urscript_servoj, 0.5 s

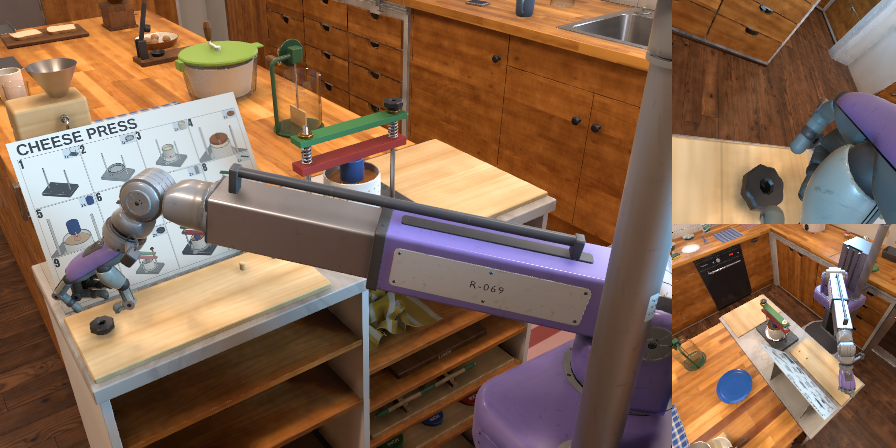R joints -48 99 218 8 -63 -14, 554 618 48, 0 0 -100, 49 87 0, 27, tips 16 17 107, 16 80 106, 7 37 86, -8 31 78, -18 32 70. Torso joints 562. Camera -383 698 698, 76 -42 -50, -50 -87 -3
servoj([-0.8364, 1.7199, 0.218, 0.1480, -1.0919, -0.2454])
rq_move(182)
set_thumb([0.016, 0.017, 0.107])
set_index([0.016, 0.080, 0.106])
set_middle([0.007, 0.037, 0.086])
set_ring([-0.008, 0.031, 0.078])
set_little([-0.018, 0.032, 0.070])
set_torso([0.562])

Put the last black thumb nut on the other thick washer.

servoj([-0.8356, 1.6994, 0.216, 0.1500, -1.0721, -0.2492])
rq_move(183)
set_middle([0.006, 0.036, 0.086])
set_little([-0.018, 0.033, 0.070])
